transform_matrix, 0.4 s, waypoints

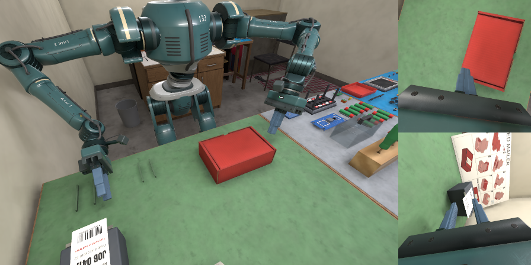R 480 -400 904, 94 2 -33, 33 0 94, 36. L 507 132 952, 22 -42 -88, -98 -6 -21, 0. Base. Camera 823 -277 1330, -70 32 -64, 42 91 -1
right matrix: -0.017 0.329 0.944 0.480 1.000 0.001 0.018 -0.400 0.005 0.944 -0.329 0.904; gripper: 0.036
left matrix: -0.032 -0.976 0.216 0.507 -0.906 -0.063 -0.419 0.132 0.422 -0.210 -0.882 0.952; gripper: 0.000
base: 0.000 0.000 0.000

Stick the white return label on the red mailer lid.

right matrix: -0.016 0.231 0.973 0.489 1.000 0.007 0.015 -0.446 -0.003 0.973 -0.232 0.901
left matrix: -0.032 -0.976 0.216 0.507 -0.906 -0.063 -0.418 0.132 0.422 -0.210 -0.882 0.952
